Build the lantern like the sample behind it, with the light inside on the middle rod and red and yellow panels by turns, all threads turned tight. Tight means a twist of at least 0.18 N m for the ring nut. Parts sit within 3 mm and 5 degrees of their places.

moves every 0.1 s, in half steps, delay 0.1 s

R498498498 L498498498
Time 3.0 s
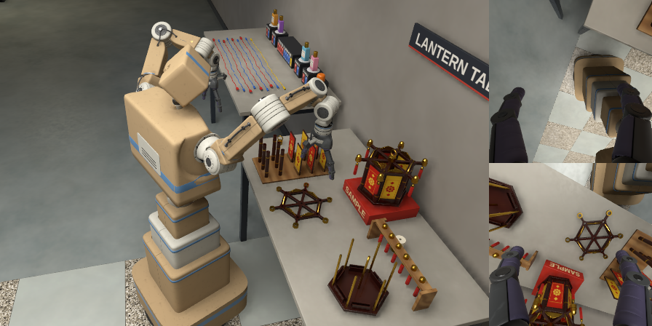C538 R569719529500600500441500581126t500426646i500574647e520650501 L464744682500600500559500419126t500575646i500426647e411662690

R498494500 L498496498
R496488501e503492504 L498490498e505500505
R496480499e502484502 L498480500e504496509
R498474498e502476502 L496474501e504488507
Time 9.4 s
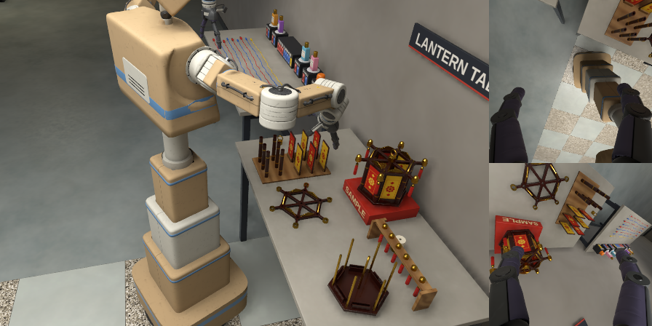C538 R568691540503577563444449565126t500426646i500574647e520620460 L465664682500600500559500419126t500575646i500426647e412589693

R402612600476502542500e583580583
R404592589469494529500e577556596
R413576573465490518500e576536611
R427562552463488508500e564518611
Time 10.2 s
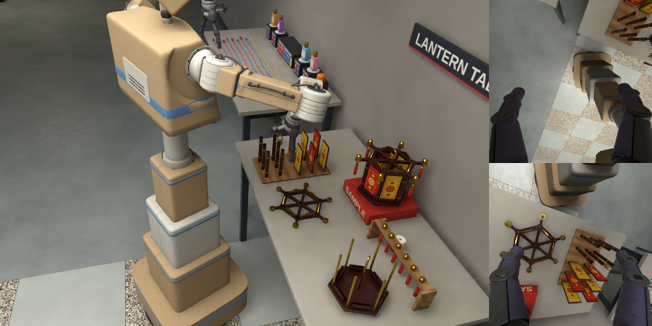C538 R539724566480595522451471582126t500426646i500574647e549639498 L464664682500600500559500419126t500575646i500426647e412589693

R507508494475490477500e516474576
R513502493479492478500e510478569
R513500493484494483500e506478550
R511496496489496486500
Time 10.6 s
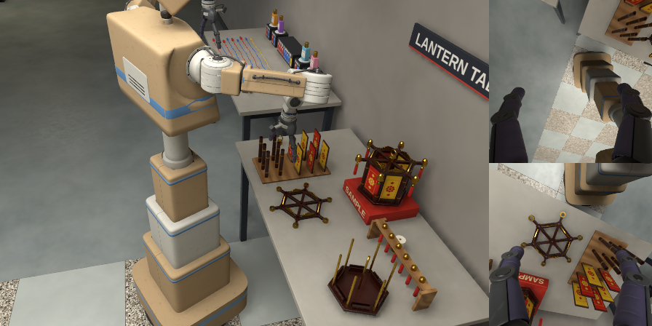C538 R542727565495600505443493582126t500426646i500574647e553634513 L464664682500600500559500419126t500575646i500426647e412589693

R507496496492498491500
hold
hold
hold
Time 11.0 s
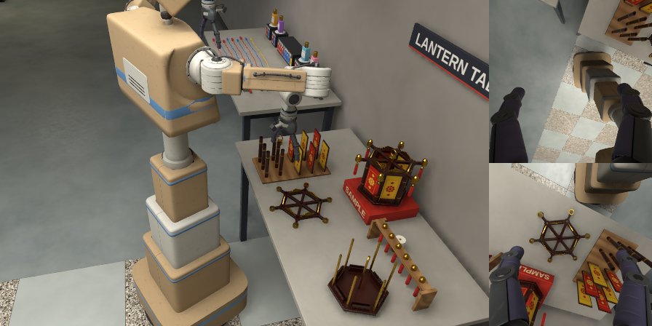C538 R544726564500600500442500581126t500426646i500574647e553632518 L464664682500600500559500419126t500575646i500426647e412589693

R498498498
hold
R495496497
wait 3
R505498476501506496500t500509500i500491500
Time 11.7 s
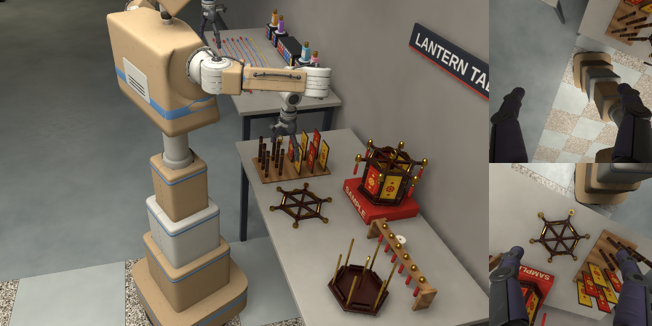C538 R543726564500600500442500581126t500426646i500574647e553632518 L464664682500600500559500419126t500575646i500426647e412589693

R514500450501516494500t500512500i500488500
R522502422500526492500t500511500i500489500
R531502402502532491500t500508499i500490499
R535502393502536489500t500506500i500489500e476496395
